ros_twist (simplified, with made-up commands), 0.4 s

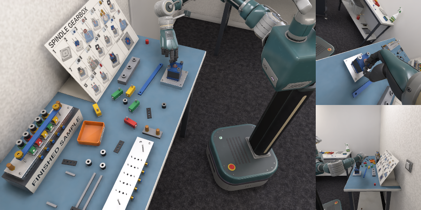R 494 -181 112, -1 1 -100, -4 100 1, 12, tips 17 34 124, 24 63 125, 5 61 125, -10 43 56, -22 41 51. Base. Camera 713 699 915, -11 -60 -79, -99 17 0

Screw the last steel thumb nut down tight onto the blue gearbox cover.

twist: {linear: {x: 0.002, y: 0.000, z: 0.005}, angular: {x: 0.02, y: -0.02, z: 2.05}}
gripper: {position: 0.019}
thumb: {thumb_x: -0.002, thumb_y: -0.006, thumb_z: 0.000}
index: {index_x: 0.000, index_y: 0.004, index_z: 0.000}
middle: {middle_x: 0.001, middle_y: 0.005, middle_z: 0.000}
ring: {ring_x: 0.000, ring_y: -0.003, ring_z: 0.010}
little: {little_x: 0.001, little_y: -0.005, little_z: 0.009}
cmd_vel: {linear: {x: 0.000, y: 0.000}, angular: {z: 0.000}}
